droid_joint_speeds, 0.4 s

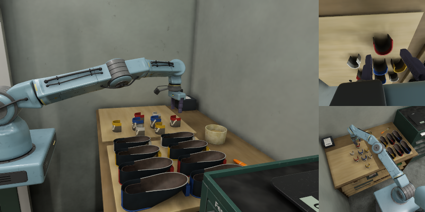R joints -3 73 54 34 -84 104 -13, 749 185 100, -1 -1 -100, 18 -98 1, 59. Torso joints 468. Camera 357 -820 416, 29 92 -28, 96 -29 3

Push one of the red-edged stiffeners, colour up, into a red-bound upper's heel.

[0.02, 0.10, -0.01, 0.01, 0.03, -0.14, 0.05, 0.18, 0.000]
